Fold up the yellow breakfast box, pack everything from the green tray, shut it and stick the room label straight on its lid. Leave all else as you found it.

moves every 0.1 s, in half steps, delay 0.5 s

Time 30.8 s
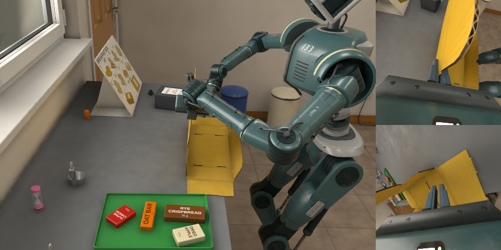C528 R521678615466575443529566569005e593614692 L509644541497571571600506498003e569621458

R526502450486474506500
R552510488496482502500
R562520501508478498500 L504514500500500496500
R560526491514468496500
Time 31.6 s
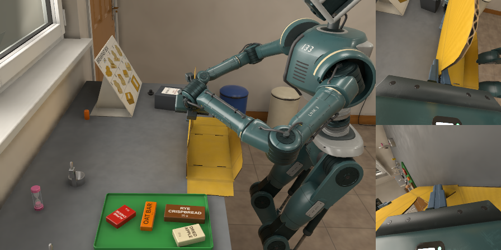C528 R508680605474559424519580556000e584626682 L509644541498571571600505498003e569621458

R517506438504494520500
R499504440502498528500e488506488
R481502444502500530500
R464496450500500530500
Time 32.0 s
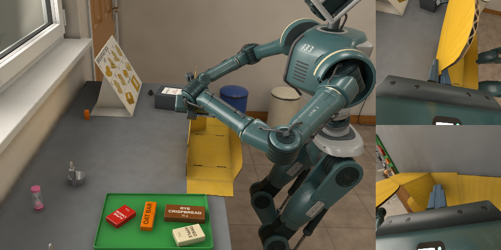C528 R519684598494569428504572569000e581627681 L509644541498571571600505497003e569621458

R462494464500500524500
R470494476500500516500
R482496488500500510500
R496500500500502502500
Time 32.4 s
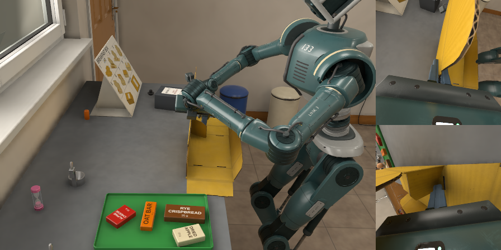C528 R522685585485570430489569571000e579628678 L509644541498571571600505497003e569621458

R522504520500502486500
R542508540500500472500
R543506554498500466500
R541500564498500468500
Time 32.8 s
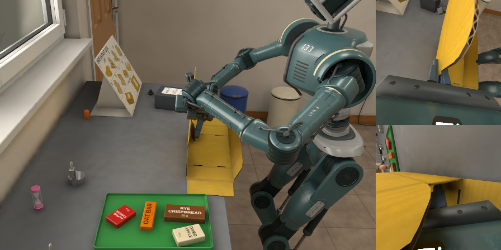C528 R515684578475567430479567571000e575630673 L509644541498571571600505498003e569621458

R541492594
R547484620500498502500
R553478624498498514500
R563478611498500516500
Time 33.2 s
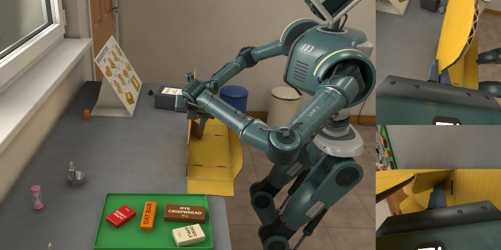C528 R521685583483569430488569571000e577629676 L509644541498571571600505498003e569621458

R593486567500500512500
R622496519
R626504483
R608510465500500500500
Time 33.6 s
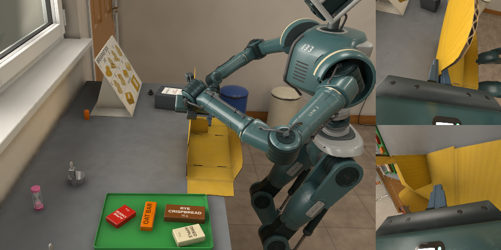C528 R530682606488570430492570571000e589622687 L509644541498571571600505498003e569621458

R562512449500500506500
R515510436502500512500
R472510448500500510500
R438510473500500504500e460542486
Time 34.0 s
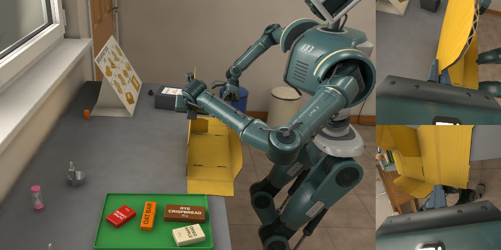C528 R549680617482569430487569571000e609606698 L509644541498571571600505498002e569621458

R426508491500500494500
R430498497500500484500
R442488487500500476500
R448482472500500476500
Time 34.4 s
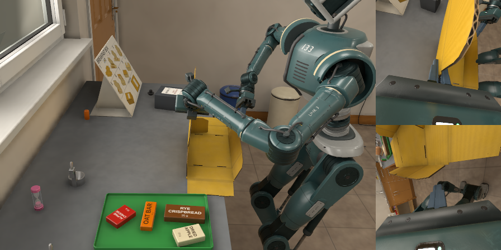C528 R564682607479568430484568571000e611606698 L509644541498571571600505498002e569621458

R454484454500500476500
R456488446500500476500
R467494440500500482500
R481502438
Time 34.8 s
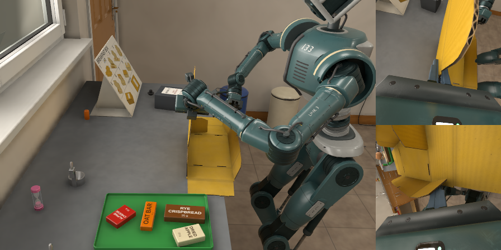C528 R549683603483569430488569571000e603614695 L509644541497571571600505499003e569621458

R501508440
R521508442
R530506452
R528504466
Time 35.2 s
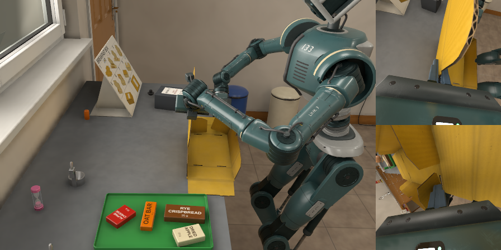C528 R539679593497571429501571571000e590622688 L509644541497571571600505499002e569621458

R518502482
hold
R490500512
R468498534
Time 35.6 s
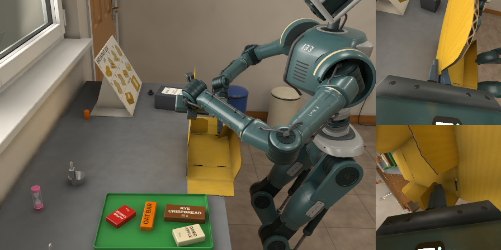C528 R540680581498571429502571571000e582627681 L509644541498571571600505498002e569621458

R462496552
R473494562e516470526
R493494566500500504500
R513498568500500512500
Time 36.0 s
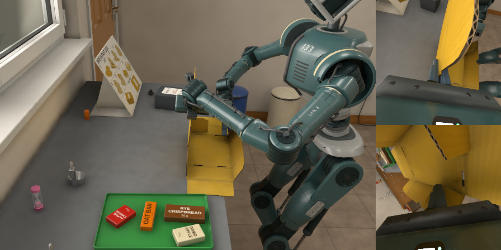C528 R544681577498571429502571570000e582629680 L509644541498571571600505498002e569621458

R520500550500500512500
R510500524
hold
hold
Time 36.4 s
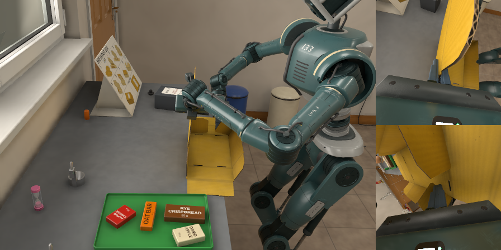C528 R538680589497571429502571571000e584625683 L509644541498571571600505498002e569621458

hold
hold
R507504554506502504500 L506514500
R519504608512502508500 L510514500
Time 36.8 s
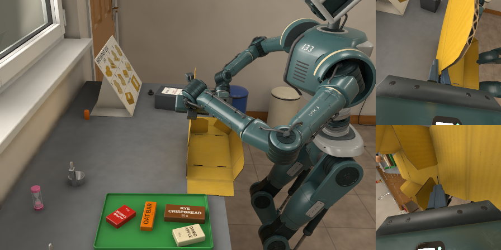C528 R541679597493570429497571571000e592620690 L509644541498571571600505498002e569621458

R525504630514500508500
R523506626514500508500
R521514618514502508500
R517524600512502506500
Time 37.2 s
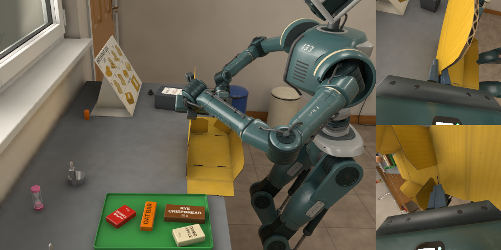C528 R541679598493571430497570571000e592620690 L509644541498571571600505498002e569621458

R511550562506500504500
R504572524
R500564498
R500540484
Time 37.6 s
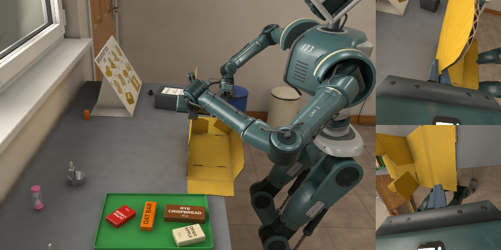C528 R546681626486577438493562578000e606606698 L510644541498571571600505498003e569621457

R498516474
R496496468502500500500
R498480474
R498470484500500500512
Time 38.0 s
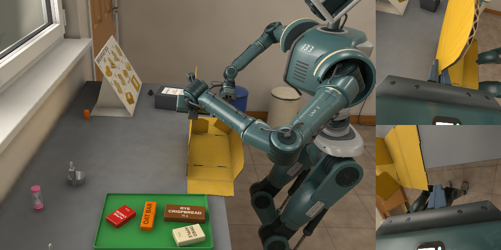C528 R547693637484579441492558581000e610604699 L510644541498571571600505498003e569621457

R498466496
R496462500500502498524
R494454494498514486500
R492448490498528474520
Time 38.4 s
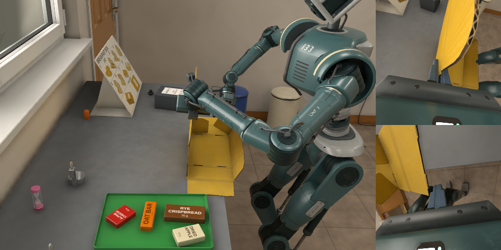C528 R547695632484580442492558581000e608608697 L510644541498571571600505498003e569621457

R488442484498534468500
R486436476496536466516
R488436466496536466500
R492438456498536466516
